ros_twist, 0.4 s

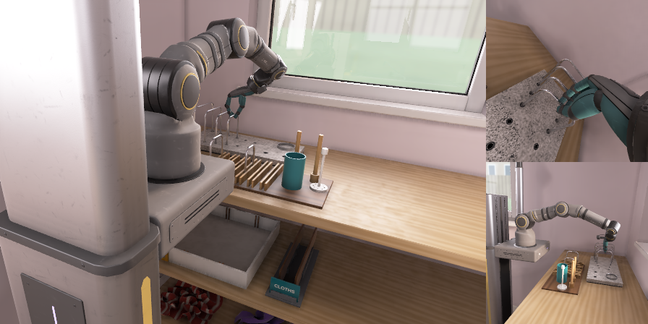R 590 94 122, 2 13 -99, -9 99 13, 2, tips 13 32 104, 18 47 104, 4 46 102. Base. Camera -443 -360 388, 87 34 -37, 39 -92 6

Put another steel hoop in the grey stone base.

twist: {linear: {x: 0.000, y: 0.001, z: -0.013}, angular: {x: 0.00, y: 0.00, z: 0.06}}
gripper: {position: 0.000}
thumb: {thumb_x: 0.000, thumb_y: 0.000, thumb_z: 0.000}
index: {index_x: 0.000, index_y: 0.000, index_z: 0.000}
middle: {middle_x: 0.000, middle_y: 0.000, middle_z: 0.000}
cmd_vel: {linear: {x: 0.000, y: 0.000}, angular: {z: 0.000}}
